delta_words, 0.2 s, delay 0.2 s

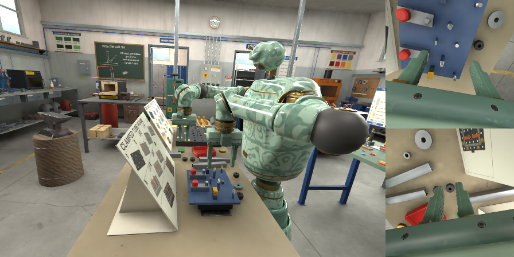R -30 278 795, 0 100 -1, -100 0 -6, 20. L 112 277 560, 0 100 -1, 100 0 7, 69. Base. Camera 1264, 1 27 96, 100 -5 0

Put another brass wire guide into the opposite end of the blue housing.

R right 0 tipaway 0 L right 0 tipaway 0 B515378499
